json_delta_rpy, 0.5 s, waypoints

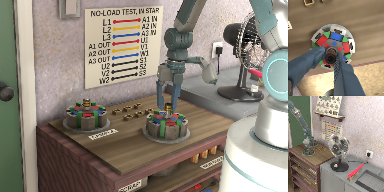R 476 -152 116, 1 0 -100, -64 -77 -1, 31. Camera -204 929 604, 56 -75 -34, -79 -61 6

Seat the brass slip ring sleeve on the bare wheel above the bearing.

{"arm": {"position": {"x": -1.4, "y": -0.7, "z": 18.6}, "rotation": {"roll": 0.0, "pitch": 0.3, "yaw": 0.1}, "grip": 0.38}}
